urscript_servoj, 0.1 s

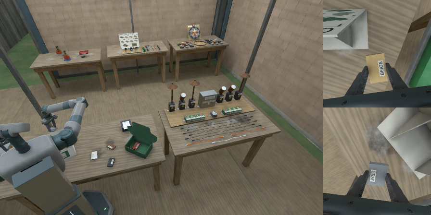R joints 88 38 -96 101 85 -73 33, 645 -157 188, 12 14 -98, -52 85 6, 54. L joints 78 37 -83 98 79 -90 59, 628 199 162, 1 0 -100, 1 100 0, 54. Torso joints 781. Base. Camera -1000 -240 1474, 57 -50 -65, -66 -75 -1
servoj([1.5445, 0.6623, -1.6729, 1.7614, 1.4767, -1.2748, 0.5713]) # right
rq_move(147) # right
servoj([1.3556, 0.6545, -1.4464, 1.7131, 1.3850, -1.5783, 1.0361]) # left
rq_move(147) # left
set_torso([0.781])
set_base([0.000, 0.000, 0.0000])

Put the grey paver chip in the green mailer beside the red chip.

servoj([1.6645, 0.6854, -1.6473, 1.8539, 1.5991, -1.4695, 0.9498]) # right
rq_move(167) # right
servoj([1.3674, 0.6619, -1.4405, 1.7344, 1.4097, -1.6050, 1.0559]) # left
rq_move(167) # left
set_base([0.000, 0.000, 0.0004])
